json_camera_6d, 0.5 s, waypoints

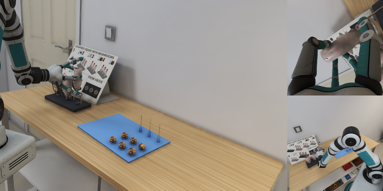R -342 -106 1266, 75 -7 66, -64 -34 69, 44, tips 0 -31 146, 89 -29 145, 18 24 146, -17 25 146, -89 -29 145. Base. Camera 1372, 11 -94 -34
{"arm": {"position": [-0.342, -0.106, 1.266], "rotation": [-0.174, 0.939, 0.296, -0.644, -0.336, 0.688], "gripper": 0.044, "thumb": [0.000, -0.031, 0.146], "index": [0.089, -0.029, 0.145], "middle": [0.018, 0.024, 0.146], "ring": [-0.017, 0.025, 0.146], "little": [-0.089, -0.029, 0.145]}, "base": [0.000, 0.000, 0.000]}

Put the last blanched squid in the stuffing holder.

{"arm": {"position": [-0.346, -0.110, 1.269], "rotation": [-0.165, 0.934, 0.316, -0.662, -0.342, 0.666], "gripper": 0.030, "thumb": [0.000, -0.014, 0.138], "index": [0.089, -0.029, 0.145], "middle": [0.015, 0.010, 0.141], "ring": [-0.017, 0.012, 0.142], "little": [-0.089, -0.029, 0.145]}, "base": [0.000, 0.000, 0.000]}
